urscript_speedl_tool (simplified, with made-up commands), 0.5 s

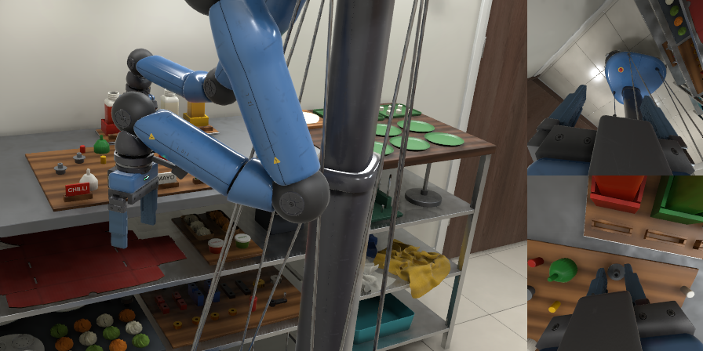R -340 626 1800, -13 98 12, 67 0 75, 32. L -201 559 1072, 0 100 0, 34 0 94, 94. Base. Camera 673, 3 38 93, 100 -7 0

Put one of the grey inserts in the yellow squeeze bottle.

right: speedl(in_tool([-0.002, 0.000, 0.012, 0.00, 0.00, 0.00]), a=5)
right: rq_move(255)
left: speedl(in_tool([0.000, 0.000, 0.000, 0.00, 0.00, 0.00]), a=5)
left: rq_move(0)
set_base([0.000, 0.000, 0.000])
